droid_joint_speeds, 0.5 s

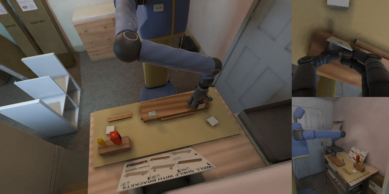R joints 91 12 -112 98 -68 -2 -113, 693 73 61, 0 1 -100, 31 -95 -1, 1, tips 0 -13 158, 15 11 161, -15 10 160. Torso joints 826. Camera 1126 -333 914, -57 7 -82, 22 97 -7

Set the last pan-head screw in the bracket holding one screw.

[0.00, 0.00, 0.00, 0.00, 0.00, 0.00, 0.00, 0.90, 0.000, -0.015, 0.002, 0.000, 0.018, 0.000, 0.000, 0.013, 0.001, 0.000]
